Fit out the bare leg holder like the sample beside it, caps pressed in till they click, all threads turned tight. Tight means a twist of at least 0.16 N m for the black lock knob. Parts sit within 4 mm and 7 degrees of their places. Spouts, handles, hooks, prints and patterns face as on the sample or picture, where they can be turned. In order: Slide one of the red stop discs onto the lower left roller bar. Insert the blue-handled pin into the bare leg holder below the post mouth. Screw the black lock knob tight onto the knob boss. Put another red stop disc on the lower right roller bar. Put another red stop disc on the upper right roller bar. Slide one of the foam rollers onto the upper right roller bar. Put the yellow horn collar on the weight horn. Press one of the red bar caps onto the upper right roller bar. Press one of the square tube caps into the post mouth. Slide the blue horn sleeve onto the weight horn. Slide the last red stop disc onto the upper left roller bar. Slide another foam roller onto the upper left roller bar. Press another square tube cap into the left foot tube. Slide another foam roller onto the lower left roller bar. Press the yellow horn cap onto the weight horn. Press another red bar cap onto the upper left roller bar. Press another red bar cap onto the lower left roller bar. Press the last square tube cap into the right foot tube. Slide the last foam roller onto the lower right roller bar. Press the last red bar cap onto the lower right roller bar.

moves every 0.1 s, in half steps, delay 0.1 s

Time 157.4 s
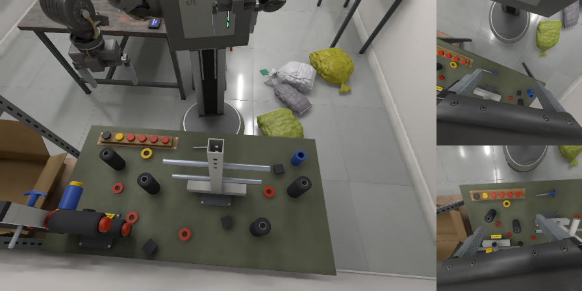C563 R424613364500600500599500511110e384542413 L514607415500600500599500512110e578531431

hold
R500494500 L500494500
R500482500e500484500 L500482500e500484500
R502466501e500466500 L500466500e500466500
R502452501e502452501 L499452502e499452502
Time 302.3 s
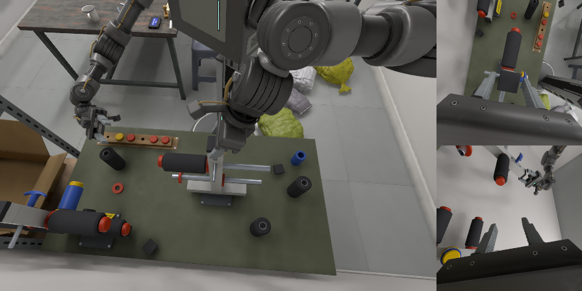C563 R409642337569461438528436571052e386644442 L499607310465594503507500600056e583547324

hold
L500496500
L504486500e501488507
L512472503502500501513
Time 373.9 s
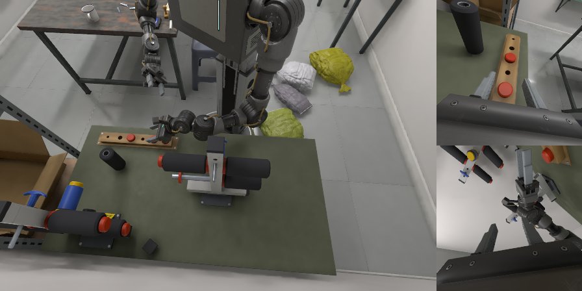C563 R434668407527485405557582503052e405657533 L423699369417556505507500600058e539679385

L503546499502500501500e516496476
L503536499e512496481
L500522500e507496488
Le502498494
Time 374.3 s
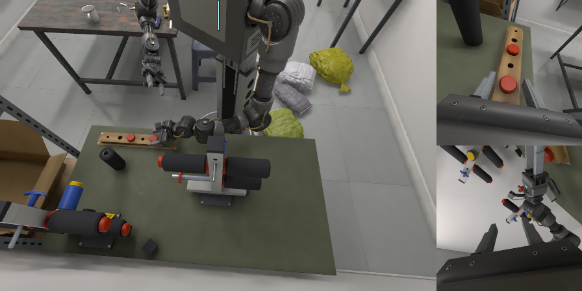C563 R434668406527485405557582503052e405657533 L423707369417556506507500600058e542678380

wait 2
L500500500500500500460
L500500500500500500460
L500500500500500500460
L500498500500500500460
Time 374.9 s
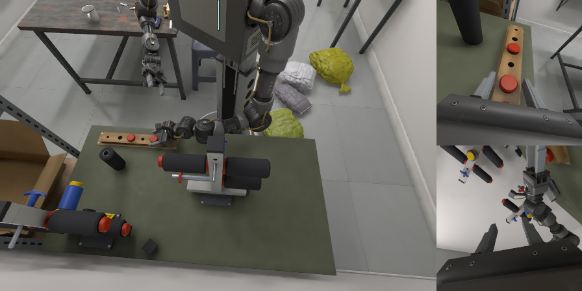C563 R434668406527485405557582503052e405657533 L423708369417556506507500600051e543678379

L503498510500502500460
L502500501500500500490
L500496500500500500490
L499488497500500500490e500498489
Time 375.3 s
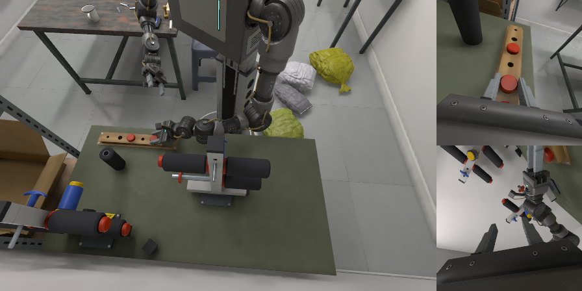C563 R434668407527485405557582503052e405657533 L423708369417556506507500600036e543678379

L500478500e503494476
L502470501e503492471
L504466502e506494479
L510466502500500504500
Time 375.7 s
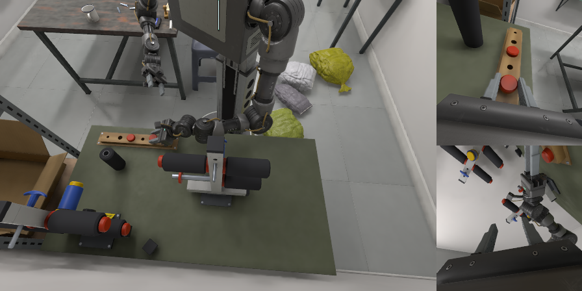C563 R434668406527485405557582503052e405657533 L423704369417556506507500600036e543677375

L528458505502500512500
L549440507501500520500
L573424506502500527500
L595416506504500534500
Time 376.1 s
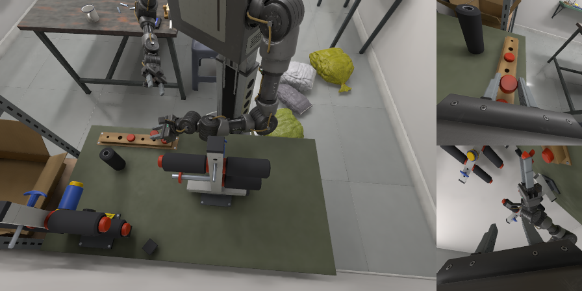C563 R434668406527485405557582503052e405657533 L428695369414550506507500600036e550676375

L609416503505500536500e635482524
L617422500502500538500e641472531
L621430493502500538500e642458532
L627438489503500540500
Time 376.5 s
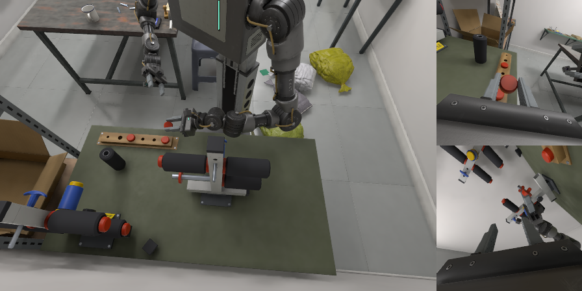C563 R434668406527485405557582503052e405657533 L449679370404529507507499600036e575673379

L628444483503500540500
L630448477503500540500
L632452472501500539500
L632456467501500539500
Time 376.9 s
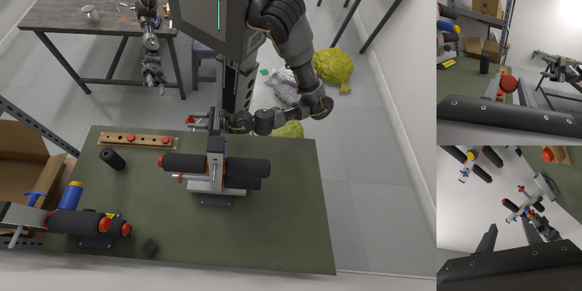C563 R434668406527485405557582503052e405657533 L474667368400503507507499600036e603660384

L632460461503500540500
L633462455504500538500
L631464448504500538500
L627466442503498540500e525474528
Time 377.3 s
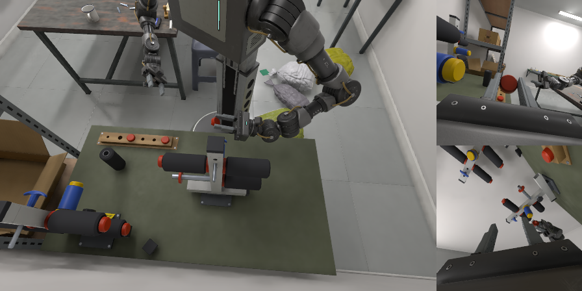C563 R434668406527485405557582503052e405657533 L501658361403477507508499600036e620645389

L624468434503498540500e508496529
L621468424503500540500e492516525
L615468413503500540500
L602470403503498540500
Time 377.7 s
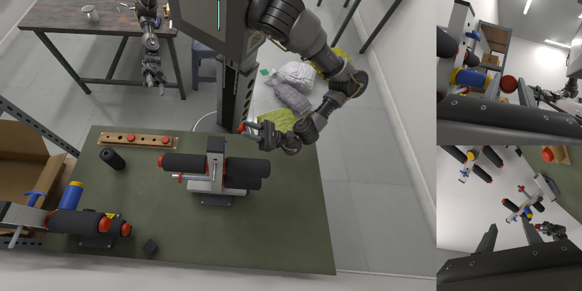C563 R434668406527485405557582503052e405657533 L526652348412452507508500600036e623642393

L587468391503498540500
L572466382502498538500
L553466379503498536500
L534468384504500534500
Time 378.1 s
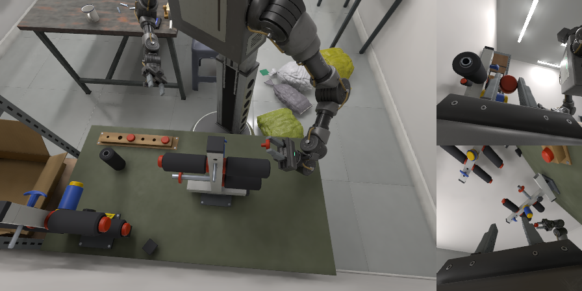C563 R434668406527485405557582503052e405657533 L544645327428431506508500600036e612654391

L518472402503500529500
L507480429503498520500
L503490460504498512500
L502496484
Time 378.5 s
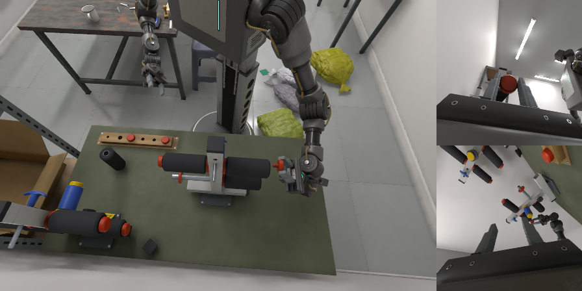C563 R434668406527485405557582503052e405657533 L549640308442419505508501600036e597663378

L502498496501500503500
hold
hold
L496500500
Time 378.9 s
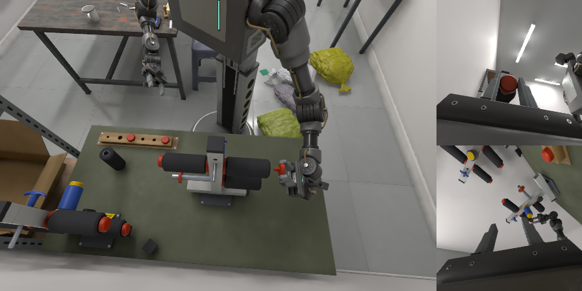C563 R434668406527485405557582503052e405657533 L550639306444417504508500600036e594664377

L491500501500498500500
L485498500
L478498502
L471500501
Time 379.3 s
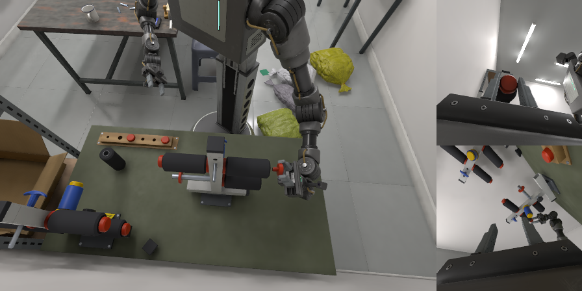C563 R434668406527485405557582503052e405657533 L548639306444417504507500600036e594664377

L469502502
L467500502
L467500502
L466500504
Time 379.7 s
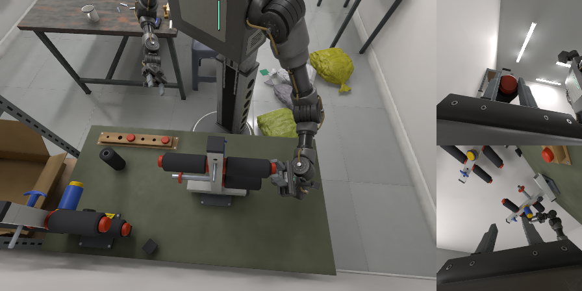C563 R434668406527485405557582503052e405657533 L543639306445417504507500600036e592665377

L460500503
L458500502
R486504503501500498500 L458500502
L458500502
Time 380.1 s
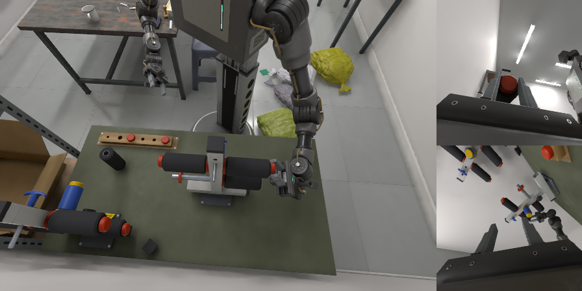C563 R436667406528485405556583503052e405657532 L542639306447415504506501600036e590666377

R484504502
L457500504501502492500
L469500502
L489500500
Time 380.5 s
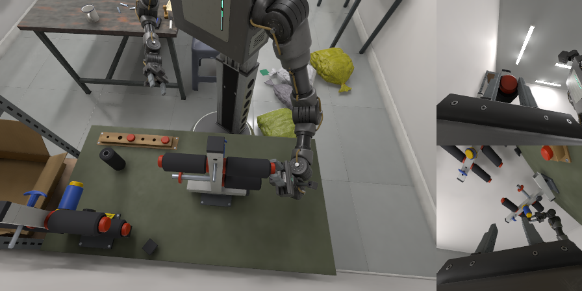C563 R436667407527485405556583504052e405657533 L542639307447415504506501600036e590667377

R487504499 L501500498
L501500498
R500500496 L501500498
L501500498501500498500
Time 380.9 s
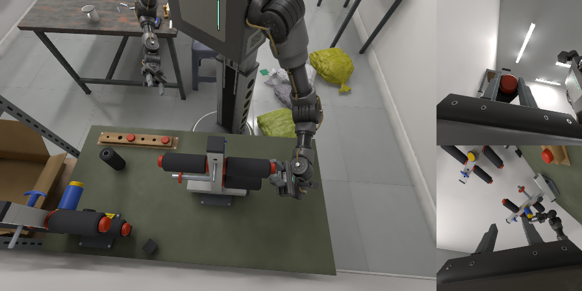C563 R434668407527485405557582503052e405657533 L542639306445416504507501600036e591666377

R502500496 L503500499
hold
L503500499500500500516
hold
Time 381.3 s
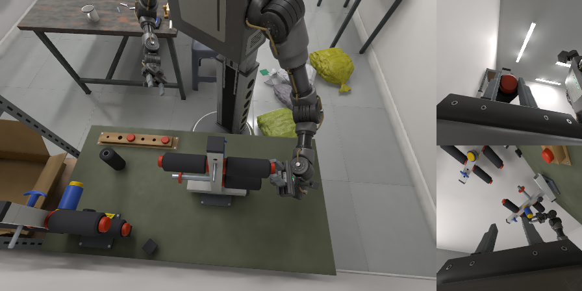C563 R434668406527485405557582503052e405657533 L542639306445417504507500600036e592665377

hold
hold
R497502501 L498500499
L503504499
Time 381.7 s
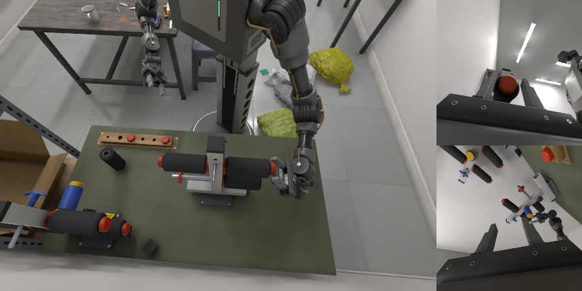C563 R435668406527485405557582503052e405657533 L543639306445417504507500600052e592665377

R499500502 L513508499
L527514498
L534518496
L529516497
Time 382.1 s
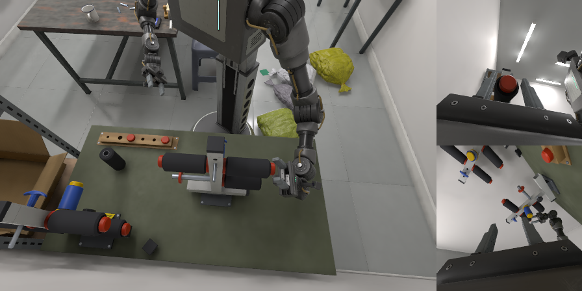C563 R434668406527485405557582503052e405657533 L545640306445417504506500600052e593665377

L522512498e512490492
Le509492495
L504502500
hold
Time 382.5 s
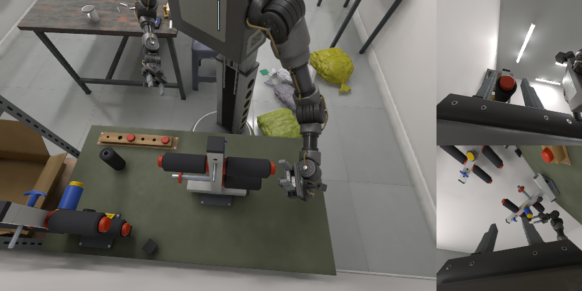C563 R434668406527485405557582503052e405657533 L550643306445417504506500600052e594663375

hold
B500500501
B500500510
B500500526
L504500502 B500500545
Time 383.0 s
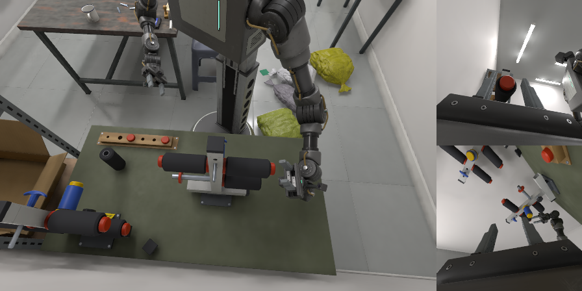C563 R435668406528485405557582504052e405657532 L551643306445417504506500600052e595663376

R501500498 B500500559
B500500566
R503500499 L502500501 B500500565
B500500560
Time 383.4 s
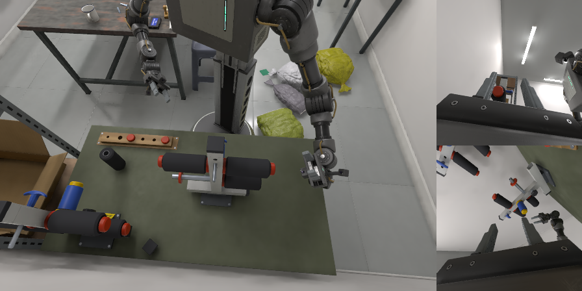C563 R444668395542485411555582512052e394657515 L575643315445417495490500600052e606663390

B500500548
B500500531
R497500501 L498500499
L494500498
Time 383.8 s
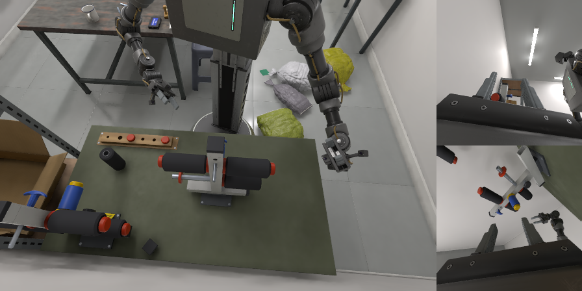C563 R454668386555485418553582520052e388657498 L595643326446417487476500597052e615663405

hold
hold
hold
L502500501
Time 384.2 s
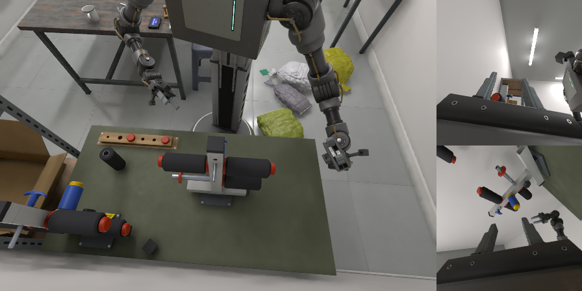C563 R453668386555485418553582520052e387657498 L594643326446417487476500597052e615663405

hold
hold
R497502501
R487506501498494504500
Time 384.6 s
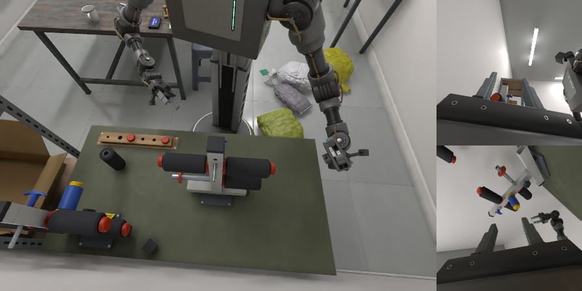C563 R453668386555485418553582520052e387657498 L594643326446417487476500597052e615663405

R473514502496486509500
R451526504493474517500
R435534506490468520500
R438530505491472518500
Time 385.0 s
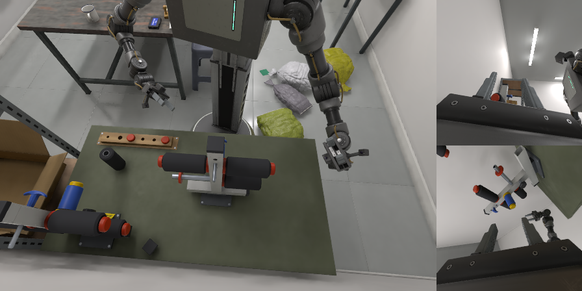C563 R447672387565487425544587523052e381653495 L595643326446417487476500597052e615663405

R455522505494478515500
R479510504
hold
hold
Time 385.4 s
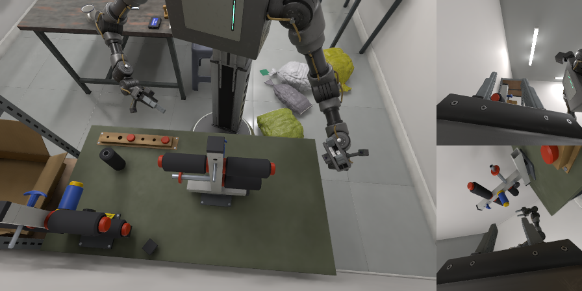C563 R439675388575490435533591525052e372647489 L594643326446417487476500597052e615663405

hold
hold
L481510505502500494506
L458520513503500488500
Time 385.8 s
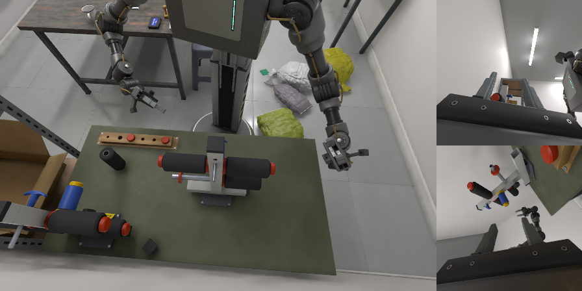C563 R439675388575490435533591525052e372647489 L594643326446417487476500597052e615663405

L424536523505500478500
L397546531506500470500
L375550538508502464500
L365548540507502462500
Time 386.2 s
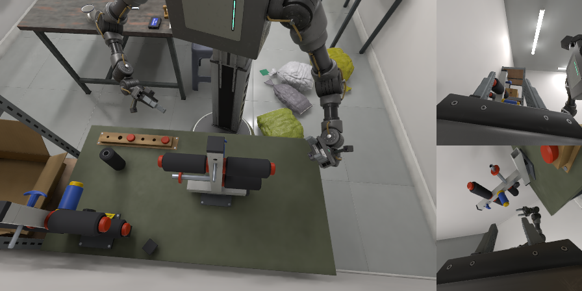C563 R439675388575490435533591525052e372647489 L577651331433427484476501597058e619661410

L359546540508502460500
L359544538508500460500e531472493
L359540538508502460500e518482488
L359538538508502460500e509490484
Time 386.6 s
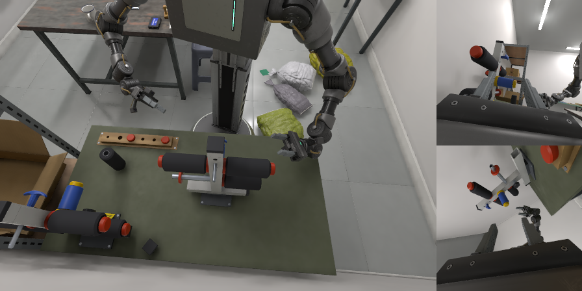C563 R439675388575490435533591525052e372647489 L549659338417448481477501597058e627655411

L359538538508502460500
L360538536508500458500
L360536536508502458500
L360536536508502460500
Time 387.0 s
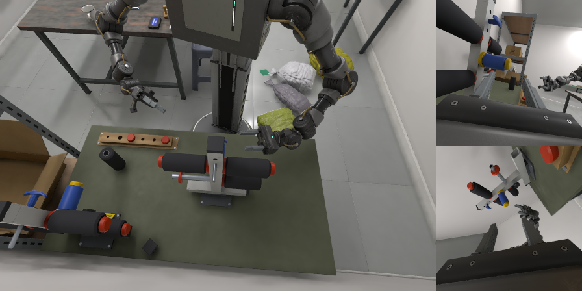C563 R439675388575490435533591525052e372647489 L521667345406473479478501598058e626655407

L360538536509502461500
L363538535509500461500
L365538536508500460500e411554479
L365540536508502460500e396556479
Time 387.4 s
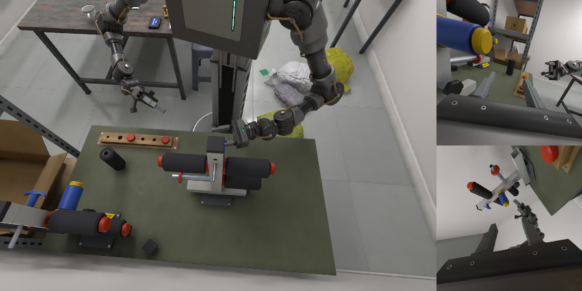C563 R439675388575490435533591525052e372647489 L493675352402499479479501598058e615663402

L364542538508502458500
L365544536508502458500
L369546535508500460500
L369548535508500460500
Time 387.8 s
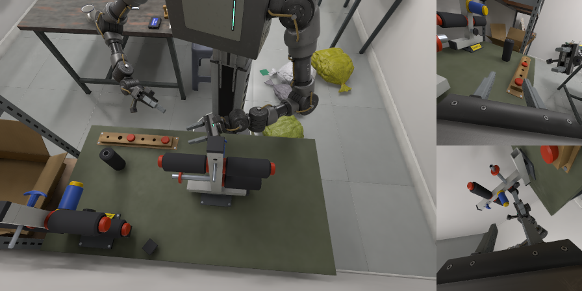C563 R439675388575490435533591525052e372647489 L466683359406527481480501598058e593673397

L377552537509500463500
L388552532508502464500
L416542526505502472500
L443528518503500482500e434492476
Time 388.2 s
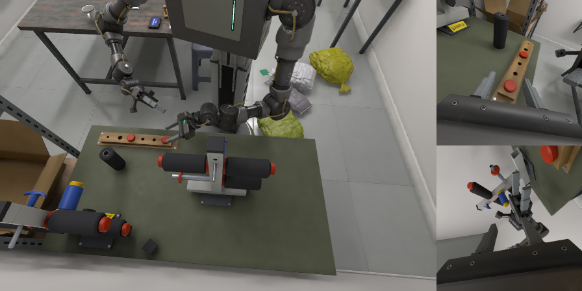C563 R439675388575490435533591525052e372647489 L442694366415551484481500598058e565678394

L475516509502500490500e472492478
Le491496485
hold
R500500500
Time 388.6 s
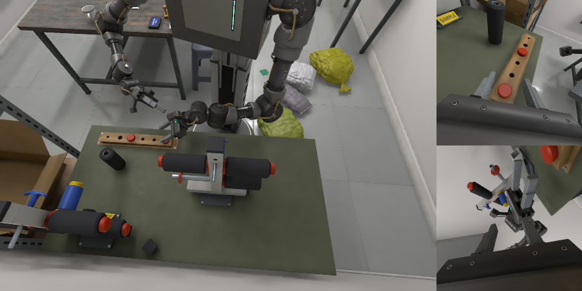C563 R439675388575490435533591525052e372647489 L436696367419556484481500598058e556677390

hold
L500506500e505498493
L501518498e509494482
L503534497e512494481
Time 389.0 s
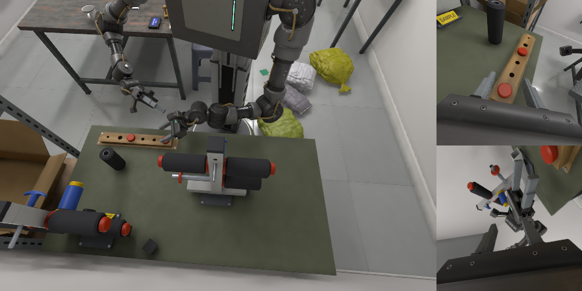C563 R439675388575490435533591525052e372647489 L436697368419556484481500598058e556677390

L503546499502498501500e512496487
L502548501e509498489
L500536500e506496485
L501520498e503496488
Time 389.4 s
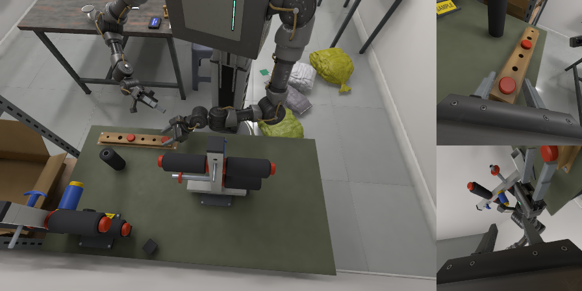C563 R439675388575490435533591525052e372647489 L437706367419556484480499598058e558676387

L500508500
hold
hold
hold
L500500500500500500460
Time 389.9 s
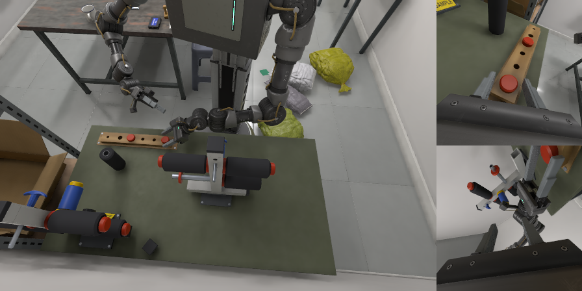C563 R439675388575490435533591525052e372647489 L437708367419556484480500598058e558675385

L500500500500500500460
L502500501500500500460
hold
L500500500500500500460
L500500500500500500490
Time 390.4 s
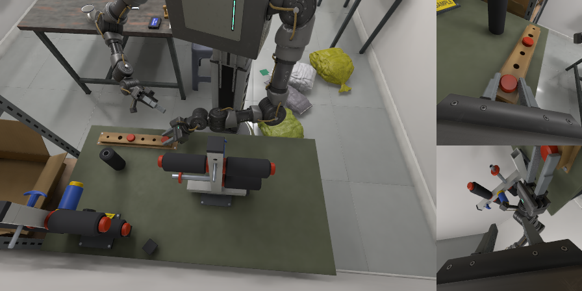C563 R439675388575490435533591525052e372647489 L437708367419556484480500598037e558675386

L500498500500500500490
L500492500500500500490
L500484500
L501474498
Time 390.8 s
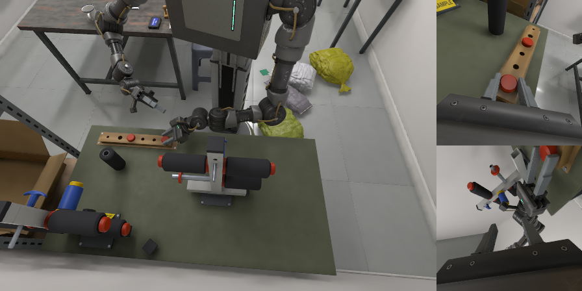C563 R439675388575490435533591525052e372647489 L437707367419556484480500598036e558675385

L503468499
L510472496501498503500
L523480490504492506500
L551482480509484510500
